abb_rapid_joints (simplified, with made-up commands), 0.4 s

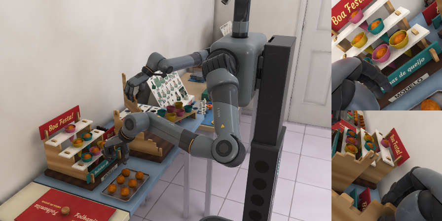R joints 46 49 -59 117 47 -48 15, 548 12 214, 18 10 -98, 49 86 17, 3, tips 17 38 122, 24 57 124, 6 57 123, -14 57 120. L joints -29 41 3 131 27 -60 19, 410 378 112, -1 0 -100, -100 -3 1, 46, tips 16 -15 124, 26 -78 125, 6 -78 124, -13 -40 67. Torso joints 742. Base. Camera -256 1287 837, 40 -81 -42, -90 -44 -1
T_ROB_R: MoveAbsJ [45.9,49.1,-58.7,116.8,47.5,-47.5,14.6], v10, fine, tool0;
T_ROB_R: g_MoveTo 3.2;
T_ROB_R: Set_thumb [16.9,37.6,121.9];
T_ROB_R: Set_index [24.4,57.2,123.6];
T_ROB_R: Set_middle [5.6,57.5,123.0];
T_ROB_R: Set_ring [-13.5,57.4,120.4];
T_ROB_L: MoveAbsJ [-29.2,40.6,2.8,130.6,27.5,-60.2,19.4], v10, fine, tool0;
T_ROB_L: g_MoveTo 45.9;
T_ROB_L: Set_thumb [16.5,-15.4,123.6];
T_ROB_L: Set_index [26.4,-77.8,124.7];
T_ROB_L: Set_middle [5.6,-77.7,124.3];
T_ROB_L: Set_ring [-13.1,-40.2,66.5];
Set_torso [741.7];
Set_base [0.0,0.0,0.0];

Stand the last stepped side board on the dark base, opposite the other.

T_ROB_R: MoveAbsJ [49.6,53.4,-61.8,119.5,67.9,-48.2,-5.6], v150, fine, tool0;
T_ROB_R: g_MoveTo 0.0;
T_ROB_R: Set_thumb [22.0,69.1,105.7];
T_ROB_R: Set_index [22.5,37.2,114.0];
T_ROB_R: Set_middle [5.6,50.8,120.0];
T_ROB_R: Set_ring [-13.7,54.0,119.4];
T_ROB_L: g_MoveTo 46.2;
T_ROB_L: Set_thumb [16.4,-15.3,124.0];
T_ROB_L: Set_index [26.1,-78.1,125.2];
T_ROB_L: Set_middle [5.6,-78.0,124.4];
T_ROB_L: Set_ring [-13.2,-39.7,66.6];
